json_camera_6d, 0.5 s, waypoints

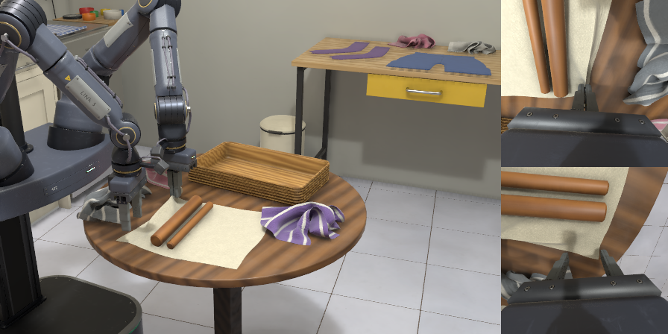R -283 124 1468, 0 92 39, -20 38 -90, 61. L -196 65 1611, 1 92 39, -92 -15 36, 2. Camera 731, 0 -92 -39
{"right": {"position": [-0.283, 0.124, 1.468], "rotation": [0.981, 0.076, -0.179, -0.195, 0.384, -0.903], "gripper": 0.061}, "left": {"position": [-0.196, 0.065, 1.611], "rotation": [-0.393, 0.362, -0.846, -0.920, -0.149, 0.363], "gripper": 0.002}}

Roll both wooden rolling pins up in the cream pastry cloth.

{"right": {"position": [-0.288, 0.130, 1.471], "rotation": [0.897, 0.174, -0.406, -0.442, 0.351, -0.826], "gripper": 0.061}, "left": {"position": [-0.196, 0.065, 1.610], "rotation": [-0.393, 0.361, -0.846, -0.920, -0.149, 0.364], "gripper": 0.001}}
